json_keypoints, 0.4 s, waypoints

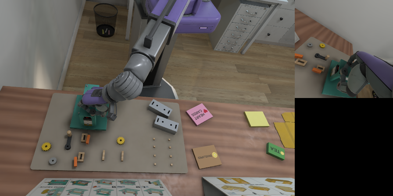R 501 -450 112, 1 1 -100, -50 -87 -1, 2, tips 17 31 104, 18 64 105, 7 32 71, -8 28 66, -17 31 57. Base. Camera 885 -458 766, -52 28 -81, 23 96 18
{"arm": {"points": [499.2, -451.1, 232.1, 506.4, -440.8, 112.3, 495.4, -459.9, 112.0], "thumb": [16.5, 30.6, 104.1], "index": [18.0, 63.8, 104.8], "middle": [6.7, 31.5, 71.1], "ring": [-8.0, 28.0, 65.9], "little": [-16.8, 30.7, 57.1]}, "base": [0.0, 0.0, 0.000]}

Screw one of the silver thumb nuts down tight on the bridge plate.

{"arm": {"points": [503.3, -450.0, 231.5, 512.9, -448.3, 111.5, 493.2, -451.6, 111.5], "thumb": [18.4, 36.8, 101.4], "index": [19.1, 56.9, 101.4], "middle": [6.7, 32.4, 69.4], "ring": [-8.0, 29.0, 63.0], "little": [-16.4, 30.8, 57.6]}, "base": [0.2, -0.2, 0.000]}
